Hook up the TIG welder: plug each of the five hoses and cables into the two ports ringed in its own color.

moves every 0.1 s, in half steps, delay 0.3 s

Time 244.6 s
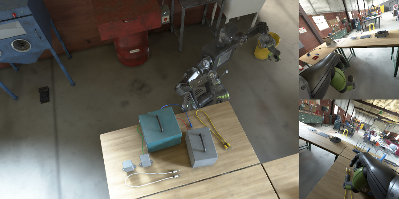C559 R630917497539591486528474407015t517525606i517568607m506544574r490540566l479539559e540923521 L750925588501591458419526553015t517474607i517432608m506457575r490460567l479461559e746918690

hold
hold
R497504495502508500500
R490510488504516499500
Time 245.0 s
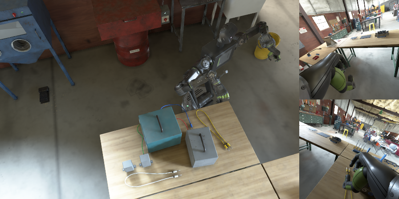C559 R630917497540591487528474407015t517525606i517568607m506544574r490540566l479539559e540924521 L750924588502591458419526553015t517474607i517432608m506457575r490460567l479461559e747918690

R481518480509524498500
R476524475509532496500
R473528473509534496500
R469530472511534496500
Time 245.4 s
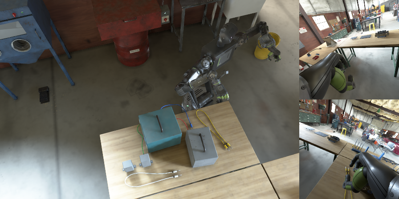C559 R629919496539591486522476406015t517525606i517568607m506544574r490540566l479539559e541924521 L750925588502591458419526553015t517474607i517432608m506457575r490460567l479461559e747918690

R465534471511536494500
R465536471509536494500
R462540473509534494500
R462544475511534494500
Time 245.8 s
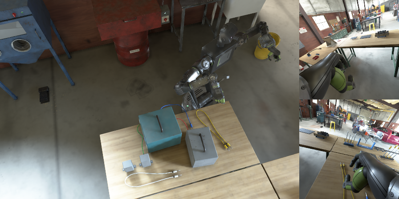C559 R624925489539591484498483401015t517525606i517568607m506544574r490540566l479539559e538923523 L750925588502591458419526553015t517474607i517432608m506457575r490460567l479461559e747918690

R458546474511536494500
R458550476509534494500
R457554478509534496500
R455558481511534496500
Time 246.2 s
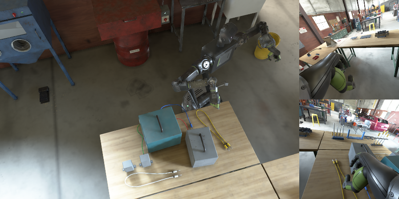C559 R616934483538590481471492405015t517525606i517568607m506544574r490540566l479539559e533918528 L750924588502591458419526553015t517474607i517432608m506457575r490460567l479461559e747918690

R452562483511536496500
R448564484511536498500
R447570488510536500500
R445572492508536501500
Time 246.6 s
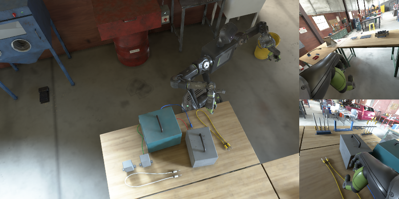C559 R607946477537590478448501415015t517525606i517568607m506544574r490540566l479539559e530910533 L750924588502591458419526553015t517474607i517432608m506457575r490460567l479461559e747918690

R442576497507534503500
R437578500509534506500
R436578504509534508500
R433580510507534507500
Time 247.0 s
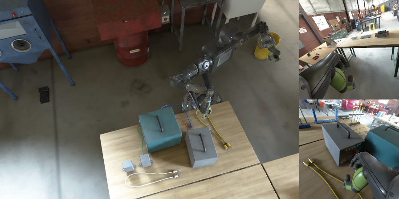C559 R595961474531592475427507433015t517525606i517568607m506544574r490540566l479539559e529908533 L750924588502591458419526553015t517474607i517432608m506457575r490460567l479461559e747918690

R432578514504532509500
R434574516504530511500
R446568516502524511500
R459558515501516508500
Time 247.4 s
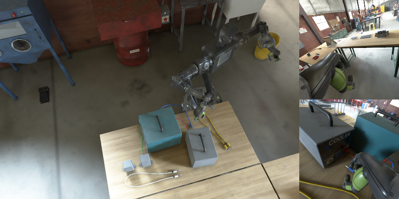C559 R581979474521594474412507454015t517525606i517568607m506544574r490540566l479539559e530909533 L750924588502591458419526553015t517474607i517432608m506457575r490460567l479461559e747918690

R473548511501510506500
R484534507
R493518505500502502500
hold
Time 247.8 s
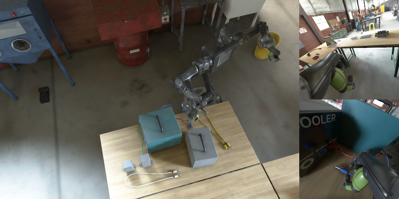C559 R569994477510596473404501470015t517525606i517568607m506544574r490540566l479539559e530914531 L750924588502591458419526553015t517474607i517432608m506457575r490460567l479461559e747918690

R502498500
R502498500
hold
hold
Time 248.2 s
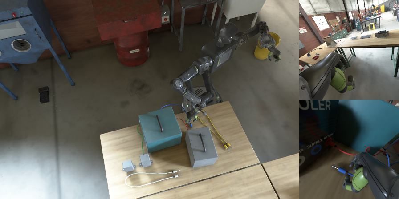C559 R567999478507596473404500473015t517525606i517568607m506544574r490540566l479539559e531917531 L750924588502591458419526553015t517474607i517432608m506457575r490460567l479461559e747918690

R495516503502502500500
R491534504
R491544502500502498500
R493542503
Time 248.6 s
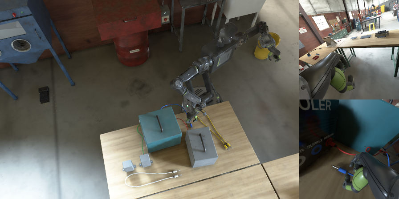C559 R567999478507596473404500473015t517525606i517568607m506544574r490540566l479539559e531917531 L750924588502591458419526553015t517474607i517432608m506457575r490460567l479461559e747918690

R495530503500502500500
R498514502
R500504500
Rt500501500
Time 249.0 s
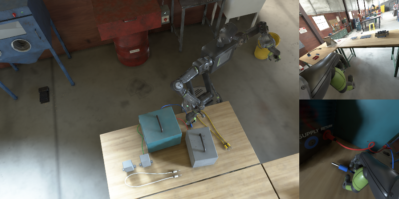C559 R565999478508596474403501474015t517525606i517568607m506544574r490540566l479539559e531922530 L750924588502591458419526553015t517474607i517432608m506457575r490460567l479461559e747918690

hold
hold
Rt500500501
hold
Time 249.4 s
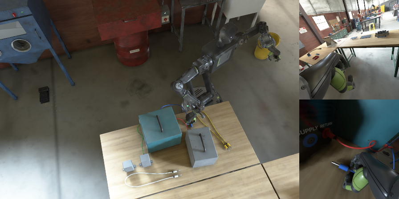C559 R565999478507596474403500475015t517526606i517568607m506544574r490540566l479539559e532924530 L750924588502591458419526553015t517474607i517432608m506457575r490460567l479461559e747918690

R500502502
R500506502
hold
hold
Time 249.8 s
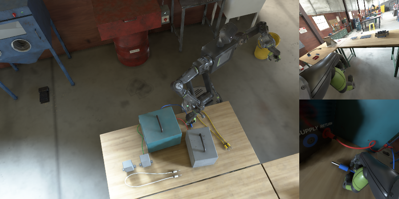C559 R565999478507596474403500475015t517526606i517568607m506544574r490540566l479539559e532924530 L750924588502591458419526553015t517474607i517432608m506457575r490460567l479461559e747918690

R498506500
hold
Ri500500501
Rt499499502
hold
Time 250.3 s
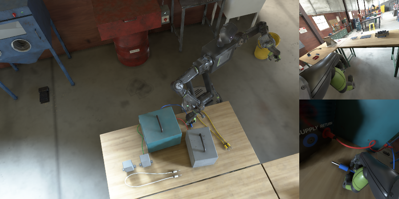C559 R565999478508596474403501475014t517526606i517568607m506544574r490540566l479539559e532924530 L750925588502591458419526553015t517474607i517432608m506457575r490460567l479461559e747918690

R500502500i499501501
Rt500505500i500495500
hold
R498502502i501495500
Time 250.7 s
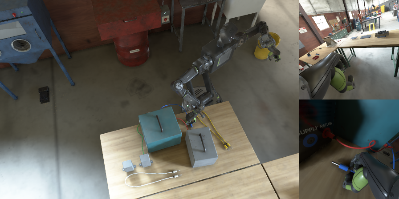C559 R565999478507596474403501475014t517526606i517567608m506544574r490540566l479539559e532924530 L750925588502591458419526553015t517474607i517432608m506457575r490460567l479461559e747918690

Ri501495500
Ri501495500
Rt500502500i500495500
Rt500503500i500495500
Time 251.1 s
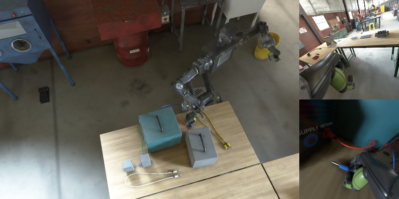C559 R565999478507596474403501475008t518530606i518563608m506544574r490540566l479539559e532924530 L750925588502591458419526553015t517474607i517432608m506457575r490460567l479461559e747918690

Rt500504500i500495500
Rt500504500i501495500
Rt500504500i501495500
Rt500505497i501494496m500500499r500500499l500500499
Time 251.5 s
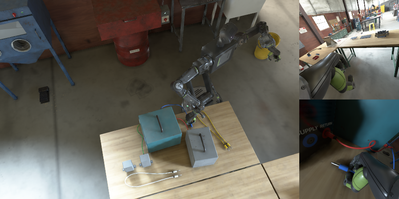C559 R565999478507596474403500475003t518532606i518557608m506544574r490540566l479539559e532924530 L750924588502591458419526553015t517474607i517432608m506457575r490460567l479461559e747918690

Rt501513493i502487492m500500497r500500497l501500497
Rt502516491i503485490
Rt501511495i502489494m500500497r500500497l501501497
Rt501507497i501492496m500500497r500500497
